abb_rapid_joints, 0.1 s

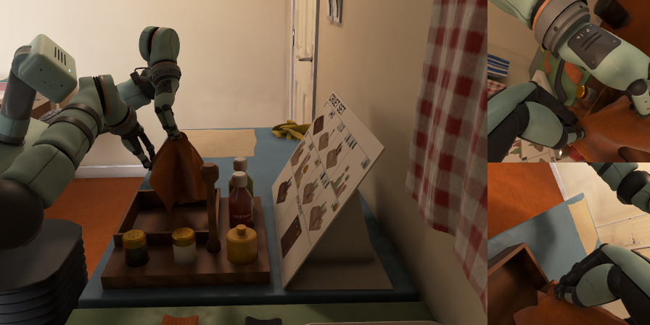R joints 120 74 -53 124 129 -79 10, 483 -67 149, 36 0 -93, 0 100 0, 0, tips 11 38 104, 18 37 103, 2 45 107. L joints 133 43 -57 85 132 -91 11, 548 -70 214, 25 0 -97, 0 100 0, 0, tips 14 -32 105, 16 -44 106, 4 -41 105. Torso joints 46. Base. Camera 693 -913 482, 0 93 -37, 100 -1 -2
T_ROB_R: MoveAbsJ [119.9,74.3,-52.8,123.9,128.9,-79.0,10.4], vmax, fine, tool0;
T_ROB_R: g_MoveTo 0.0;
T_ROB_R: Set_thumb [10.5,37.7,103.5];
T_ROB_R: Set_index [17.7,36.6,103.1];
T_ROB_R: Set_middle [2.2,44.6,106.6];
T_ROB_L: MoveAbsJ [132.8,42.8,-57.4,85.1,131.8,-90.6,11.0], vmax, fine, tool0;
T_ROB_L: g_MoveTo 0.0;
T_ROB_L: Set_thumb [14.4,-31.9,104.5];
T_ROB_L: Set_index [16.4,-44.0,105.7];
T_ROB_L: Set_middle [4.0,-41.4,105.1];
Set_torso [45.7];
Set_base [0.0,0.0,0.0];

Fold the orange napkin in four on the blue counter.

T_ROB_R: MoveAbsJ [118.8,74.7,-52.4,125.4,125.5,-77.5,10.1], vmax, fine, tool0;
T_ROB_R: Set_thumb [14.8,55.8,95.2];
T_ROB_R: Set_index [16.0,29.5,99.8];
T_ROB_R: Set_middle [3.7,34.1,101.0];
T_ROB_L: MoveAbsJ [132.8,42.9,-57.4,85.2,131.9,-90.7,11.1], vmax, fine, tool0;
T_ROB_L: Set_thumb [14.7,-52.7,95.8];
T_ROB_L: Set_index [16.4,-28.9,98.7];
T_ROB_L: Set_middle [4.2,-36.1,101.8];
Set_base [0.2,0.0,0.0];
